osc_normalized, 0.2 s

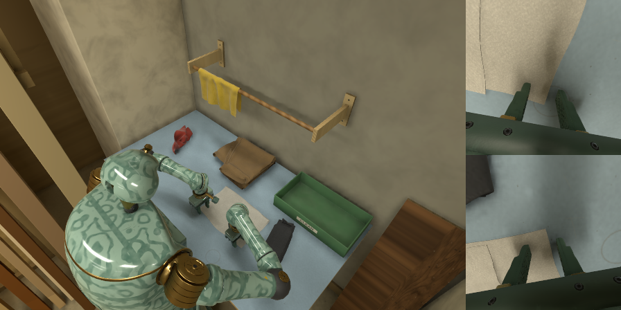R 379 -116 21, 0 -1 -100, -100 1 0, 41. L 380 128 20, 0 1 -100, -100 0 0, 41. Base. Camera -45 -548 1158, 49 52 -70, 71 -70 -2

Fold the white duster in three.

[-0.005, 0.000, -0.037, 0.000, 0.000, 0.000, 0.26, 0.010, 0.001, -0.039, 0.000, 0.000, 0.000, 0.26, 0.000, 0.000, 0.000]
